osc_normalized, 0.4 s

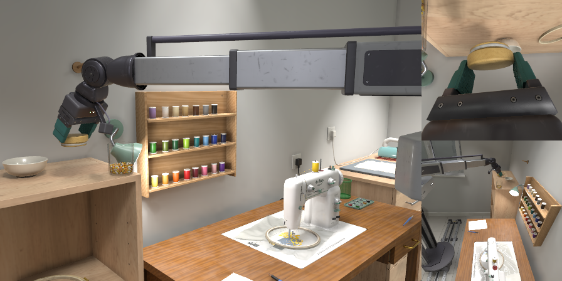R 829 444 484, 55 18 -82, -32 95 0, 68. Base. Camera -74 791 602, 73 -66 -15, -67 -74 0

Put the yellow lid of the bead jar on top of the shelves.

[0.010, 0.043, 0.000, 0.000, -0.013, -0.027, -0.23, 0.000, 0.000, 0.000]
